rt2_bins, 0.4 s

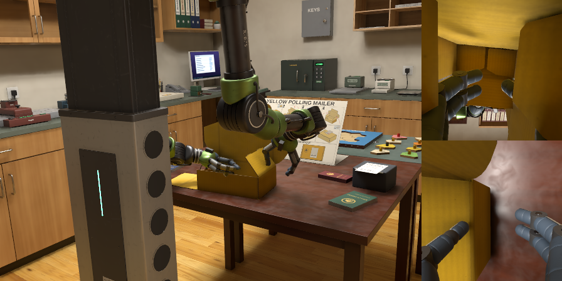R 492 -155 98, 29 32 -90, 14 -95 -29, 61, tips 0 -39 145, 12 38 147, -12 39 146. L 485 27 67, 3 -97 -25, 100 4 -1, 25, tips 0 22 146, 12 -21 147, -12 -20 147. Base. Camera -773 -715 501, 81 54 -21, 55 -84 -4

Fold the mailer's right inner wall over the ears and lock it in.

0 132 134 122 148 122 135 120 128 128 128 128 128 128 128 128 128 128 128 128 128 128 128 204 128 128 128 128 128 128 128 128 128 128 128 128
